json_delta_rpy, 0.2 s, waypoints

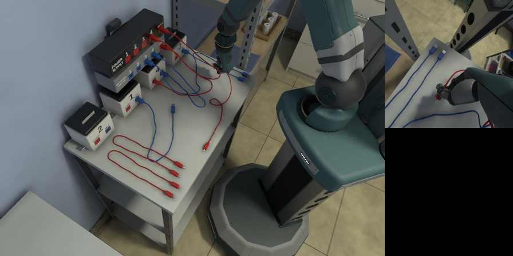R 210 -421 71, 31 -54 -78, -39 68 -62, 0, tips 44 52 114, 21 47 120, 5 40 64. Base. Camera 575 335 841, -20 -53 -82, -96 29 5

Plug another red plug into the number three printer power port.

{"arm": {"position": {"x": 31.9, "y": -30.1, "z": -10.0}, "rotation": {"roll": -0.4, "pitch": -0.3, "yaw": 2.5}, "thumb": {"thumb_x": -16.1, "thumb_y": 0.5, "thumb_z": 2.9}, "index": {"index_x": 0.2, "index_y": -2.0, "index_z": -1.2}, "middle": {"middle_x": 0.0, "middle_y": 0.1, "middle_z": 0.0}}}
